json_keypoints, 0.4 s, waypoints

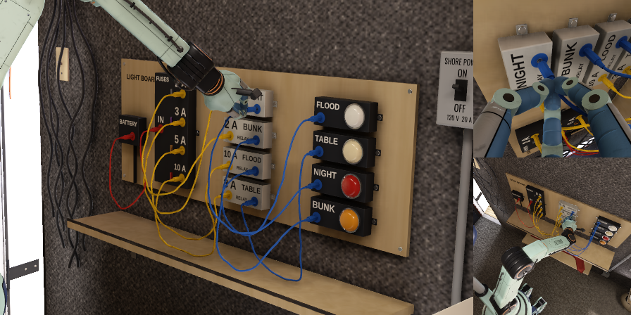R 627 44 381, 78 46 -42, -58 29 -76, 0, tips 0 -4 147, 6 5 150, -7 5 150. Base. Camera -324 -1474 583, 52 84 -18, 85 -52 2
{"arm": {"points": [533.2, -11.7, 431.3, 632.8, 41.1, 388.7, 621.2, 46.9, 373.6], "thumb": [0.0, -4.3, 147.4], "index": [6.3, 4.7, 149.8], "middle": [-7.1, 4.5, 149.7]}, "base": [0.0, 0.0, 0.000]}

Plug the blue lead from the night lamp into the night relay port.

{"arm": {"points": [546.9, -8.4, 431.1, 646.5, 44.3, 388.8, 634.9, 50.2, 373.5], "thumb": [0.0, 3.7, 143.4], "index": [-7.5, -4.5, 141.7], "middle": [5.9, -3.7, 141.7]}, "base": [-0.1, -0.3, 0.000]}
